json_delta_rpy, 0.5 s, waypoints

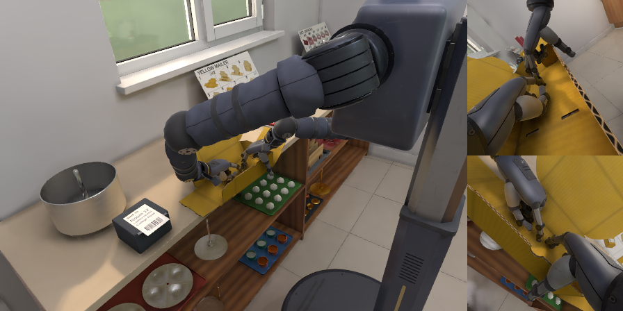R 436 -43 795, 3 -6 -100, 99 10 2, 96, tips 16 -11 123, 24 107 124, 6 104 125, -10 40 66, -21 39 60. L 498 50 767, -2 -37 -93, 2 93 -37, 0, tips 32 -77 95, 28 -108 122, 5 -40 64, -10 -37 59, -22 -37 54. Base. Camera -120 715 1433, 56 -64 -52, -78 -62 -8

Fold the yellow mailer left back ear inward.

{"right": {"position": {"x": -0.7, "y": -0.5, "z": -11.0}, "rotation": {"roll": -0.3, "pitch": 2.6, "yaw": 0.2}, "thumb": {"thumb_x": -0.8, "thumb_y": -0.6, "thumb_z": -0.3}, "index": {"index_x": 0.2, "index_y": -0.3, "index_z": -0.2}, "middle": {"middle_x": 2.1, "middle_y": 7.2, "middle_z": 1.1}, "ring": {"ring_x": 0.0, "ring_y": 0.0, "ring_z": 0.1}, "little": {"little_x": 0.4, "little_y": 0.1, "little_z": -0.7}}, "left": {"position": {"x": 2.0, "y": 75.6, "z": 16.8}, "rotation": {"roll": 1.9, "pitch": -0.6, "yaw": -0.3}, "thumb": {"thumb_x": 0.0, "thumb_y": -0.6, "thumb_z": 0.4}, "index": {"index_x": 0.6, "index_y": 21.1, "index_z": 5.4}, "middle": {"middle_x": 0.8, "middle_y": 0.8, "middle_z": 0.5}, "ring": {"ring_x": -0.2, "ring_y": 0.1, "ring_z": 0.2}, "little": {"little_x": 0.7, "little_y": -0.6, "little_z": -0.3}}, "base": {"forward": 0.1, "left": 0.0, "turn_left": 0.1}}
